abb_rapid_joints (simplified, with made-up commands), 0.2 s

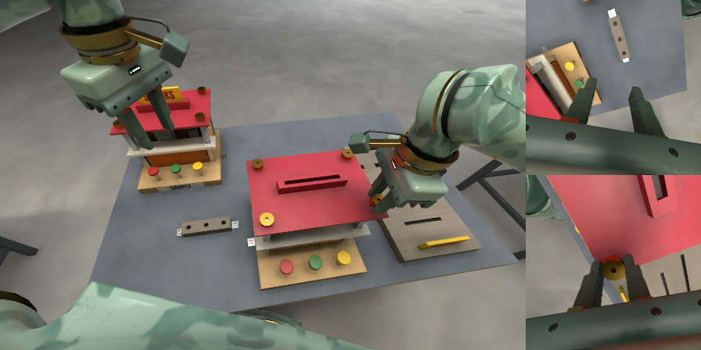R joints 79 43 -66 127 137 -136 -148, 382 -167 241, 0 0 -100, 99 16 0, 26. L joints 106 58 -72 126 160 -136 -159, 367 240 357, 0 0 -100, -98 22 0, 42. Torso joints 316. Base. Camera 147 14 583, 59 12 -80, 19 -98 0
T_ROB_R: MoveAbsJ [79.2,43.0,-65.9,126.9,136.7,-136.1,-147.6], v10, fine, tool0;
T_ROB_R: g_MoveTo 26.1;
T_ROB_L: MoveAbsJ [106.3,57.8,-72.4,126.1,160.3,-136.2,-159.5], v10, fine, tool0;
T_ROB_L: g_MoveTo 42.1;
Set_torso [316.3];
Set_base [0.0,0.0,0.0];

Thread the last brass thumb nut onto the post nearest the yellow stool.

T_ROB_R: MoveAbsJ [77.8,43.2,-65.4,127.3,135.3,-135.8,-148.1], v30, fine, tool0;
T_ROB_R: g_MoveTo 16.2;
Set_base [0.0,0.1,0.0];
